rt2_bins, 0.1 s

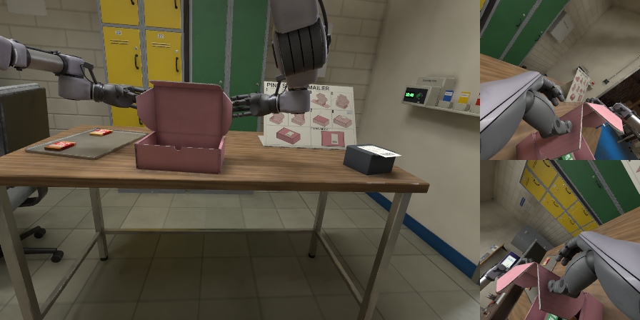R 418 -152 996, -35 92 -17, 94 35 -4, 40, tips 15 20 124, 23 75 125, 5 75 125, -13 75 121, -34 75 110. L 384 130 996, -13 -98 -16, -99 13 3, 40, tips 15 -19 124, 23 -74 125, 5 -74 125, -13 -74 122, -34 -75 110. Base. Camera -428 -295 1097, 94 11 -33, 14 -99 6

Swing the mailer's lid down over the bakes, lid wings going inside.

0 126 136 128 128 128 128 149 128 128 128 128 128 128 128 128 128 128 128 128 128 128 128 128 120 128 128 128 128 149 128 128 128 128 128 128 128 128 128 128 128 128 128 128 128 128 128 128
